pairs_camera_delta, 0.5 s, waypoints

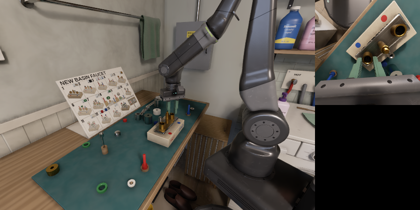R 72 33 722, 0 91 42, -94 15 -31, 27. Base. Camera 441, 0 -91 -42

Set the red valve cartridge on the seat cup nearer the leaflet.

position x=+0 y=-21 z=-15 rotation rx=+0.1 ry=+0.5 rz=+0.3 grip=-4 | base forward=+0 left=+0 turn_left=+0.0
